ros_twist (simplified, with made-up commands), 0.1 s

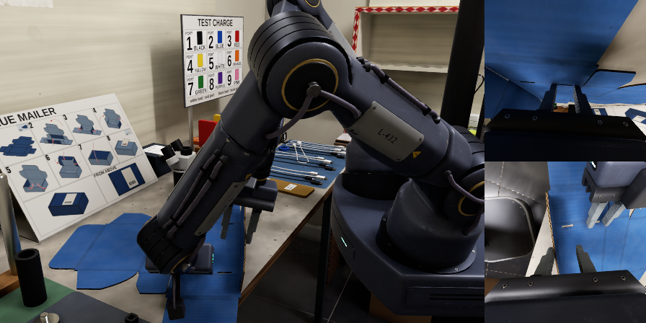R 395 64 71, 20 0 -98, 98 0 20, 40. L 490 103 18, 0 -73 -68, 100 -1 0, 31. Base. Camera 381 771 469, 1 -95 -33, -100 -1 1

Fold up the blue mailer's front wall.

right_twist: {linear: {x: 0.103, y: -0.002, z: -0.039}, angular: {x: 0.02, y: 0.51, z: 0.00}}
right_gripper: {position: 0.039}
left_twist: {linear: {x: 0.000, y: 0.000, z: 0.000}, angular: {x: 0.00, y: 0.00, z: 0.00}}
left_gripper: {position: 0.031}
cmd_vel: {linear: {x: 0.000, y: 0.000}, angular: {z: 0.00}}
